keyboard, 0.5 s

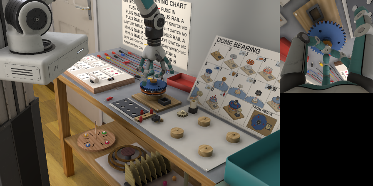R 62 578 1422, 0 100 0, -72 0 69, 22, tips 0 -19 132, 93 -30 143, 11 15 132, -12 16 133, -94 -30 142. Base. Camera 682, 0 42 91, 100 0 0

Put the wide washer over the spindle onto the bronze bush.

> f13 x15
